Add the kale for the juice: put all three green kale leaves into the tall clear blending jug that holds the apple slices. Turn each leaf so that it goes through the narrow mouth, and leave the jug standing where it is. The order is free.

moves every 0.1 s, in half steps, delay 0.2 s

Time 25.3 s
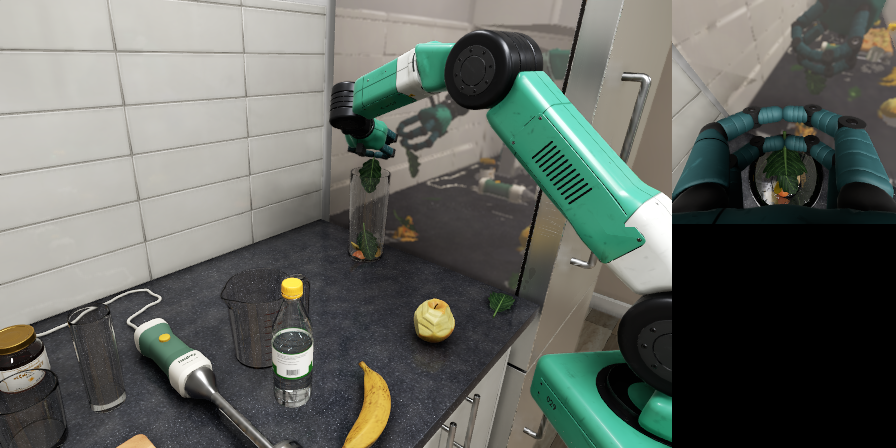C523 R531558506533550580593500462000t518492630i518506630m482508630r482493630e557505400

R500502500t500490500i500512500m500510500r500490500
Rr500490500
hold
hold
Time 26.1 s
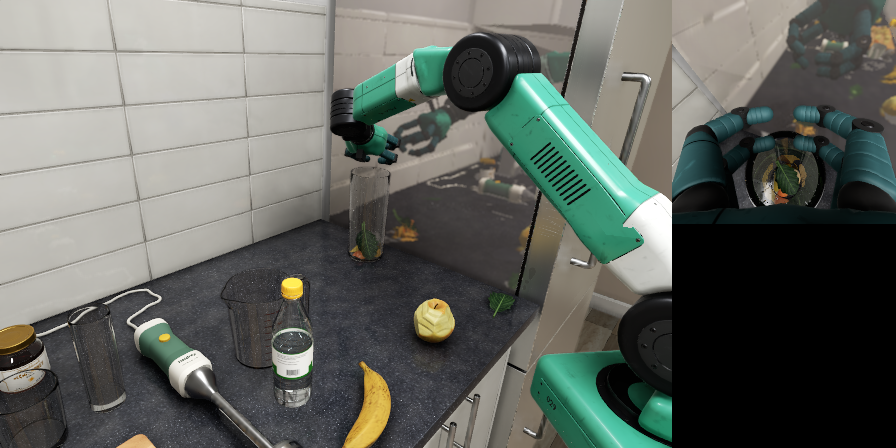C523 R532560507533550580593500462019t518482630i518518630m482518630r482482630e557506401

R505494488
R512486476499502502500
R521478457500504506500
R531474441499508511500
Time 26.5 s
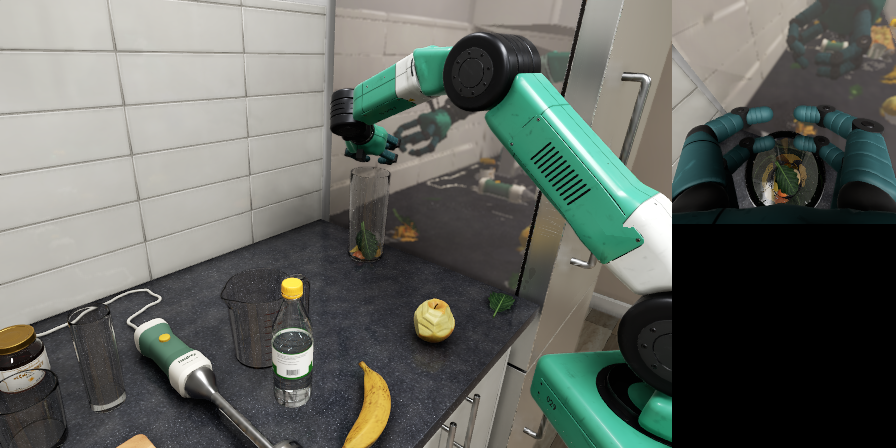C523 R532560505533550580593500462020t518482630i518518630m482518630r482482630e558504399

R547480422497510513500
R560490410494512514500
R569512406491512513500
R570530410489514511500
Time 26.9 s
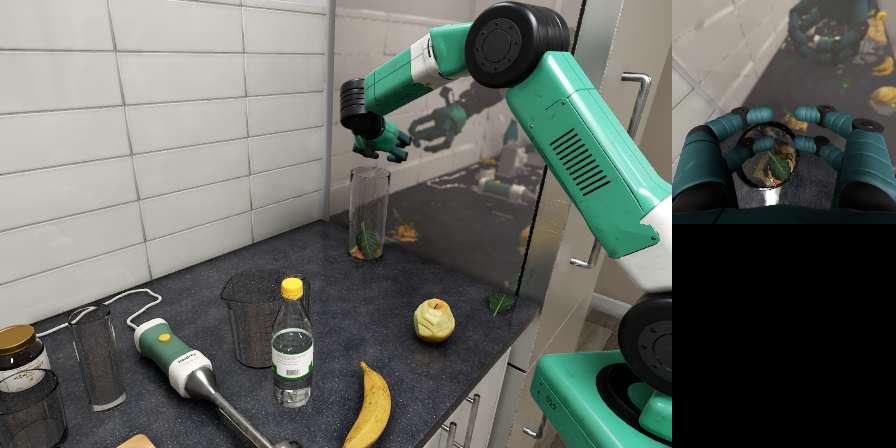C523 R539555493533553578591506458020t518482630i518518630m482518630r482482630e565492390

R568550417488514510500
R567562421486512510500
R564570426486512508500
R561576429486512508500
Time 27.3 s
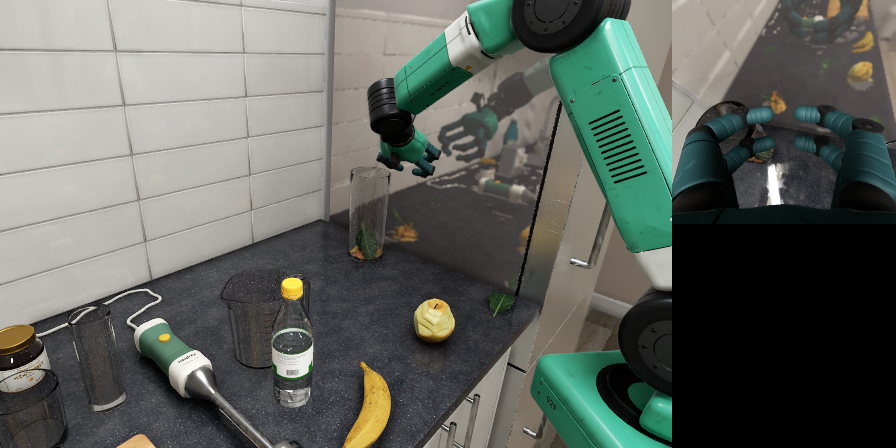C523 R552562476535560572586510450020t518482630i518518630m482518630r482482630e573484381

R558580432485512506500
R558582434485512506500
R558582434485512506500
R558584434484512509500
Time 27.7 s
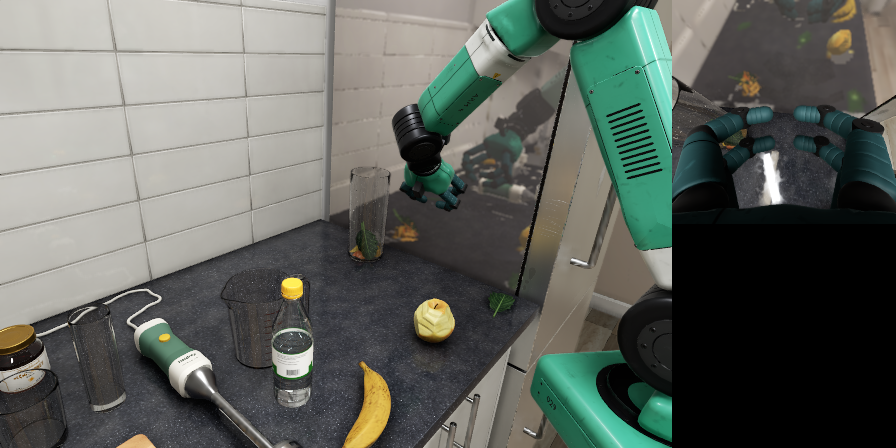C523 R564577462536568564582510443020t518482630i518518630m482518630r482482630e576482379

R558584434483514507500
R558584432481514507500
R556582432481514507500
R554580433481514507500
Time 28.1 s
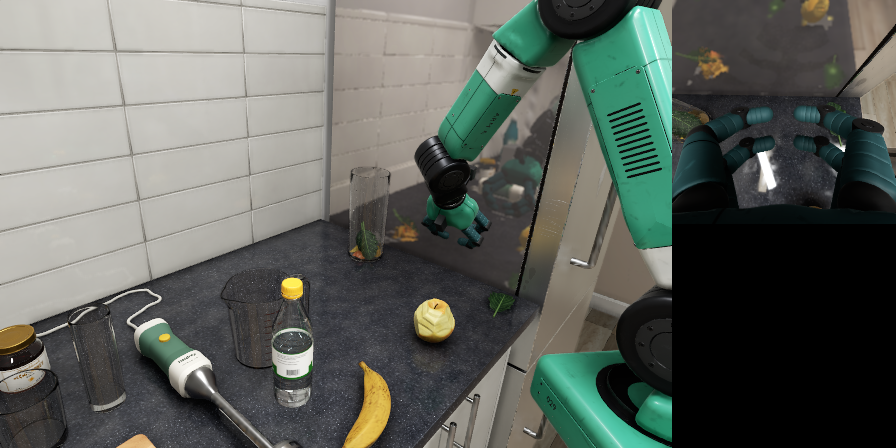C523 R575593449538576553576507436020t518482630i518518630m482518630r482482630e577483382

R549572438483512507500
R541562445483510507500
R531546456487508506500
R524534468488508503500
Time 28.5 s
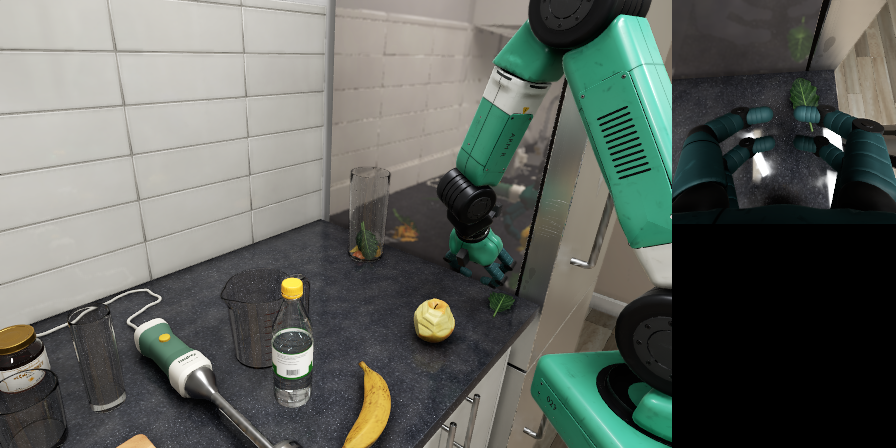C523 R585608437538583541570503429020t518482630i518518630m482518630r482482630e577486387

R515522481
R509514489494504502500
hold
R501502498
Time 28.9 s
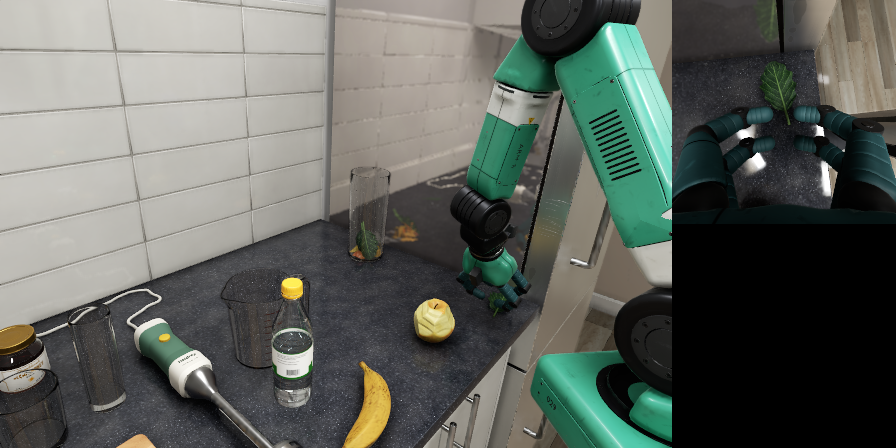C523 R589614431538586534567500426020t518482630i518518630m482518630r482482630e577488390

hold
hold
hold
R508504508
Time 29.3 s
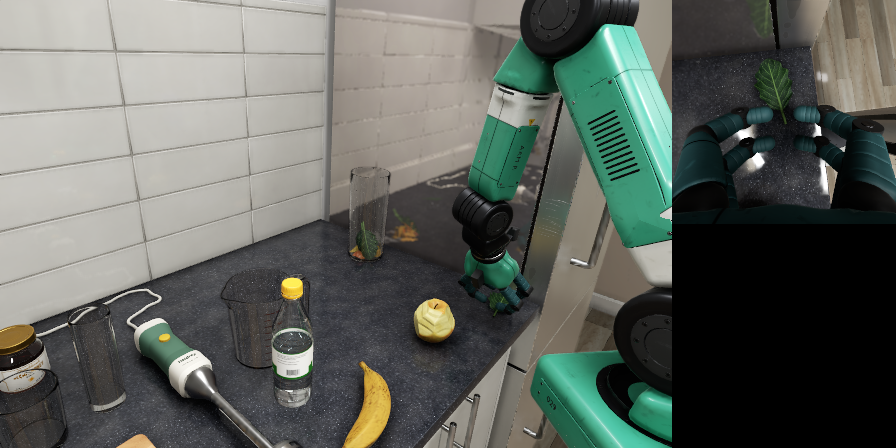C523 R589615430537587533567500426020t518482630i518518630m482518630r482482630e577488391

R519510515
R527522522500498500500
R525532522
R519534515
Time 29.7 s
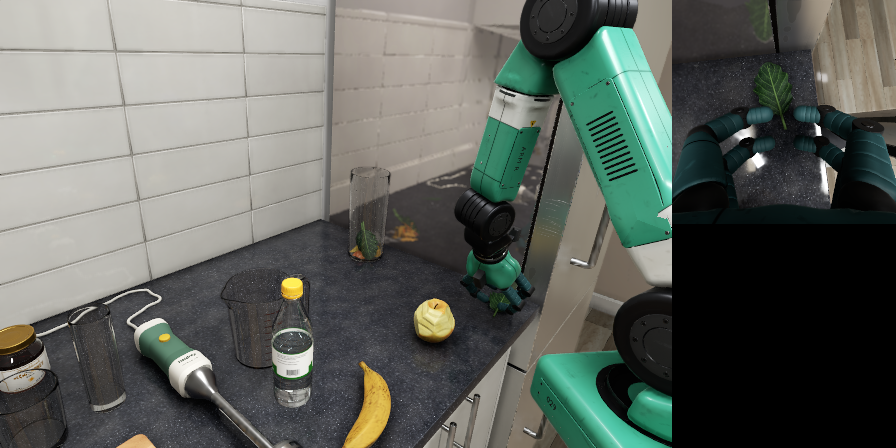C523 R592616432537587533567500426020t518482630i518518630m482518630r482482630e578489394

R511532509
R505524503502500499500
R501518502
R500508500
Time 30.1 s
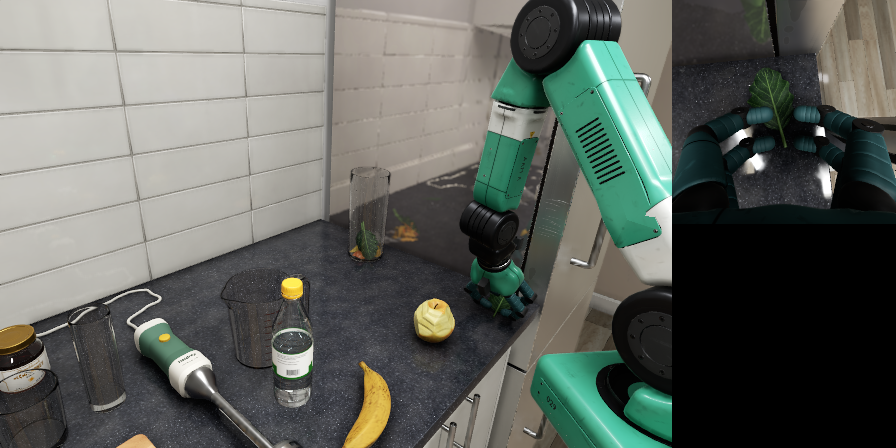C523 R595623435537586534567500426020t518482630i518518630m482518630r482482630e578494400

hold
Rm500500501r500500501
Rt500506500i500495500m500496501r500504501
hold
R500502500m500496501r500504501
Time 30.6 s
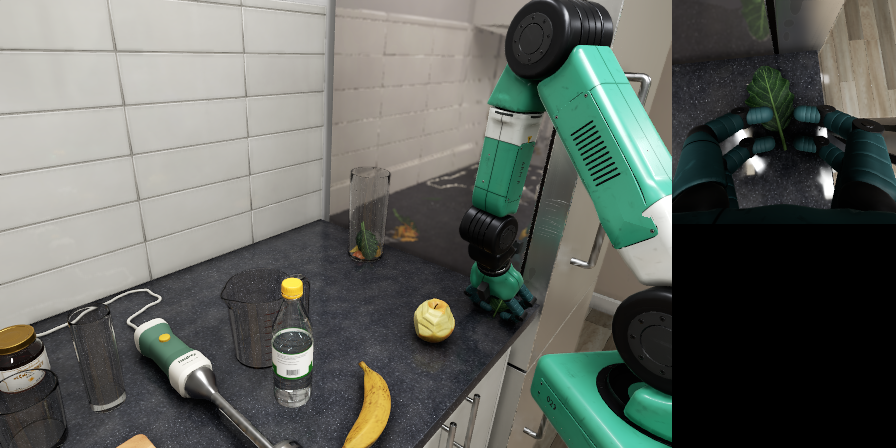C523 R595623435537586534567500426019t518482630i518518630m482518630r482482630e577495401

Rt500503500i500495500m500496500r500504500
Rt500502500i500495500m500496500r500504500
Rt500502500m500496500r500504500
Rt500503500i500495500m500496501r500504501
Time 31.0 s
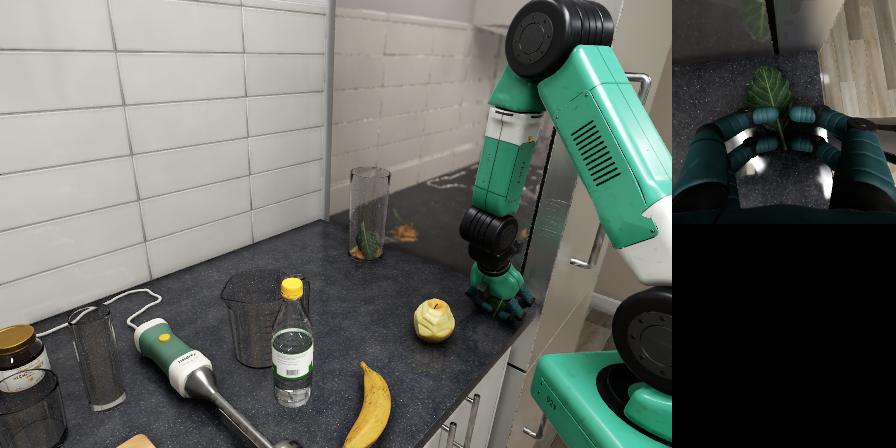C523 R595623435537586534567500426007t518488630i518512630m482513630r482487630e577495401

Rt500503500i500495500m500496501r500504501
Rt500504500i500495500m500496501r500504501
Rt500504500i500497500m500496500r500504500
Rt500504500m500496500r500504500
